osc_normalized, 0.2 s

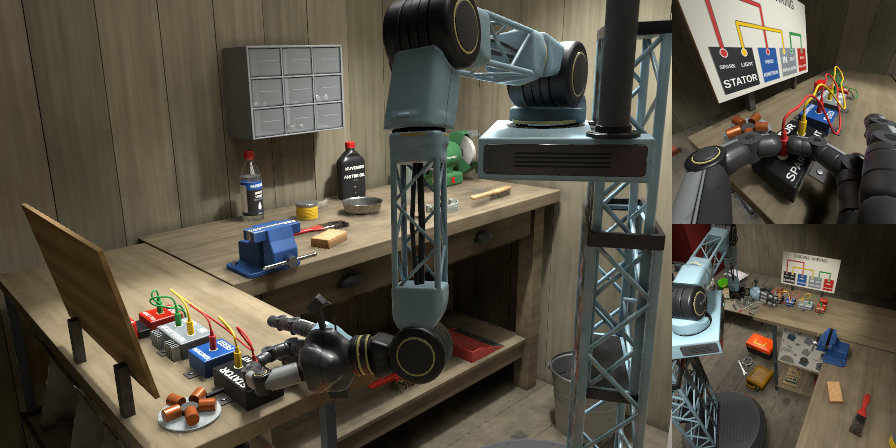R 472 625 56, 98 6 -20, 5 -100 -2, 4, tips 0 -15 157, 30 109 169, 0 12 159, -30 106 172. Base. Camera 32 1384 510, 34 -91 -25, -94 -34 -4

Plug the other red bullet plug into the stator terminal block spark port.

[0.003, -0.004, -0.019, 0.000, 0.000, 0.000, 1.00, 0.000, 0.000, 0.000, 0.000, -0.015, 0.012, 0.000, 0.000, 0.000, 0.000, -0.008, 0.003, 0.000, 0.000, 0.000]
